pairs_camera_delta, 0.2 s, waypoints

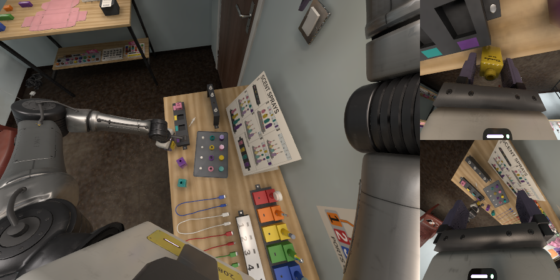R 154 -317 294, 0 13 99, 91 41 -5, 94. L -215 21 748, 1 36 93, -25 91 -35, 50. Base. Head 24 69. Camera 751, 0 -36 -93

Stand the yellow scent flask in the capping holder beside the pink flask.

R: position x=+0 y=+0 z=+0 | L: position x=-1 y=+0 z=+0 grip=-40 | base forward=+0 left=+0 turn_left=+0.0
